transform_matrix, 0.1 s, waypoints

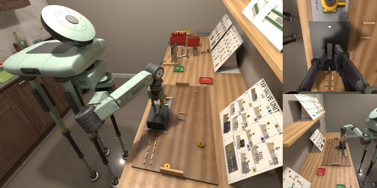R 564 -51 109, 0 0 -100, 100 -1 0, 24. Base. Camera 723 -694 727, -28 75 -60, 96 26 -12
matrix: 0.006 1.000 0.001 0.564 1.000 -0.006 0.001 -0.051 0.001 0.001 -1.000 0.109; gripper: 0.024
base: 0.000 0.000 0.000

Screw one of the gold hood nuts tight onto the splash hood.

matrix: -0.082 0.997 0.001 0.584 0.997 0.082 0.001 -0.062 0.001 0.001 -1.000 0.130; gripper: 0.044
base: 0.000 -0.001 0.001
